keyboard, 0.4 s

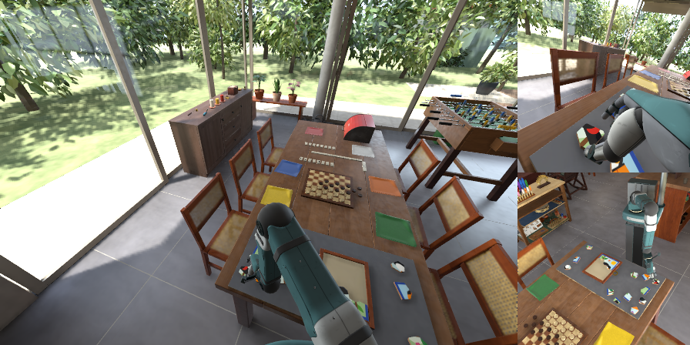R -54 924 447, -44 89 9, 5 -7 100, 37, tips 15 11 124, 15 83 126, 6 43 74. Base. Camera 1744, 0 61 80, 100 0 0

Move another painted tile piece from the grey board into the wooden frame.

> d2 r2 k2 e5 j4
